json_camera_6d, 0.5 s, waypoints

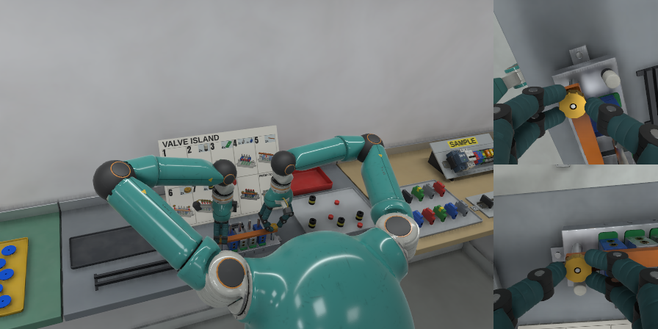R 88 188 1304, -7 82 57, -94 13 -30, 16, tips 0 -17 145, 12 16 146, -12 16 147. L -78 214 1248, -7 82 57, -1 -57 82, 16, tips 0 17 145, 12 -17 146, -12 -16 146. Base. Camera 982, 7 -82 -57
{"right": {"position": [0.088, 0.188, 1.304], "rotation": [0.324, 0.558, -0.764, -0.944, 0.134, -0.302], "gripper": 0.016, "thumb": [0.000, -0.017, 0.145], "index": [0.012, 0.016, 0.146], "middle": [-0.012, 0.016, 0.147]}, "left": {"position": [-0.078, 0.214, 1.248], "rotation": [-0.998, -0.049, -0.044, -0.008, -0.572, 0.821], "gripper": 0.016, "thumb": [0.000, 0.017, 0.145], "index": [0.012, -0.017, 0.146], "middle": [-0.012, -0.016, 0.146]}, "base": [0.000, 0.000, 0.000]}

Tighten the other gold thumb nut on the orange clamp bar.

{"right": {"position": [0.088, 0.189, 1.302], "rotation": [-0.723, 0.353, -0.594, -0.687, -0.453, 0.567], "gripper": 0.002, "thumb": [0.000, -0.003, 0.139], "index": [0.012, 0.005, 0.142], "middle": [-0.012, 0.003, 0.142]}, "left": {"position": [-0.076, 0.214, 1.247], "rotation": [-0.425, -0.537, 0.728, 0.903, -0.191, 0.386], "gripper": 0.002, "thumb": [0.000, 0.002, 0.139], "index": [0.012, -0.005, 0.142], "middle": [-0.012, -0.005, 0.142]}, "base": [0.000, 0.000, 0.000]}
